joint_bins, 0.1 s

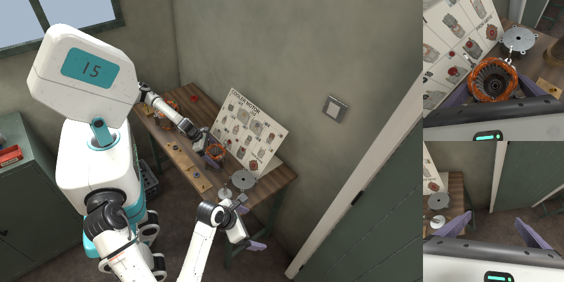R joints 34 57 -19 131 -128 95 41, 491 -296 1020, 61 2 -80, 4 -100 0, 128. L joints 51 57 -77 115 -143 50 44, 516 184 836, 56 -27 -78, -43 -90 0, 112. Torso joints 383. Camera 243 -632 1891, 19 65 -73, 96 -28 0

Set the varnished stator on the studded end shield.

128 128 128 128 128 128 128 255 127 128 129 128 128 128 128 203 128
